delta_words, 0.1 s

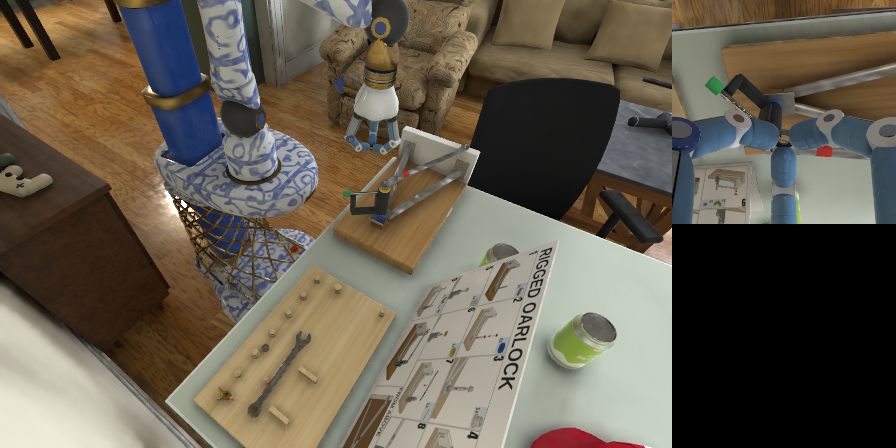R 85 433 620, 0 100 1, 93 0 37, 10, tips 0 -13 132, 11 6 132, -11 6 132. Base. Camera 1407, 1 74 67, 100 -2 0

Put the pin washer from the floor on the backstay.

R left 1 close 10t500502498i497498498m503498498 B526485500
